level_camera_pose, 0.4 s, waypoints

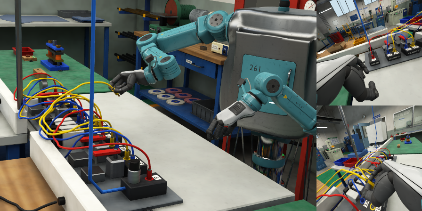R -139 433 1636, -65 58 -49, -61 -1 79, 2, tips 18 34 106, 18 58 107, 7 45 63. L 204 481 1340, -25 93 27, 74 1 68, 16, tips 17 -25 106, 17 -69 107, 7 -43 74. Base. Camera 633, 2 28 96, 100 -6 0
R465608659435558451439499579002t500500500i500500500m500500500 L551620585475593527574501568016t500500500i500500500m500500500 B500500500

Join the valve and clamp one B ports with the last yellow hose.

R468617660422549461452494588000t501510494i502492496 Lt499500500m500500499
